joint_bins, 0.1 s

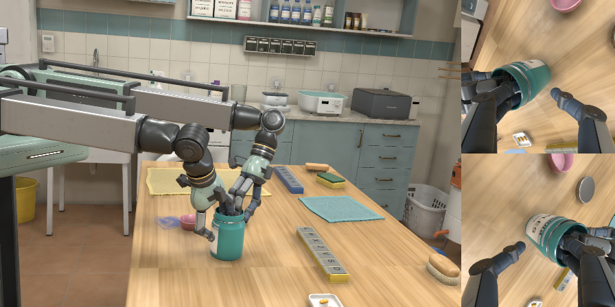R joints -28 87 262 25 -75 -66, 647 265 87, 0 45 -89, -1 89 45, 39, tips 0 -29 145, 12 28 147, -12 28 146. L joints 27 87 249 25 -99 -115, 648 358 92, 1 -46 -89, -1 89 -46, 41, tips 0 29 146, 12 -28 147, -12 -31 146. Torso joints 715. Camera 1208 -517 522, -55 79 -26, 81 59 8

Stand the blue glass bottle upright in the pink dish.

128 127 128 130 130 127 81 128 128 128 128 128 128 128 128 128 128 127 129 129 128 127 81 128 128 128 128 128 128 128 128 128 128
